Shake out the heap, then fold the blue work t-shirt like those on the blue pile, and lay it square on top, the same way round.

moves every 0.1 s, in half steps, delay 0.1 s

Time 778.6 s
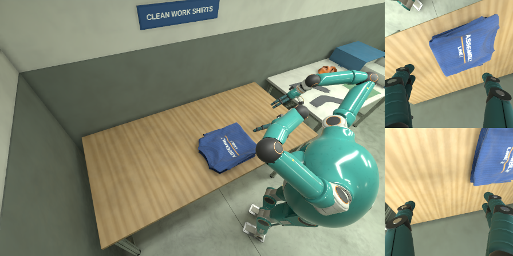C550 R656698477468593520415481452126t500425645i512574647m488574647e749639465 L613693413477593530403481485126t500575646i512426646m488426647e576636342

hold
hold
hold
hold
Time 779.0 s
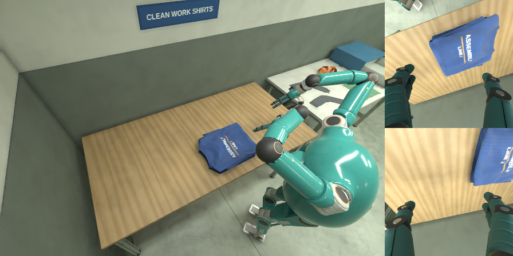C550 R656698477468593520415481452126t500425645i512574647m488574647e749639465 L613693413477593530403481485126t500575646i512426646m488426647e576636342

done
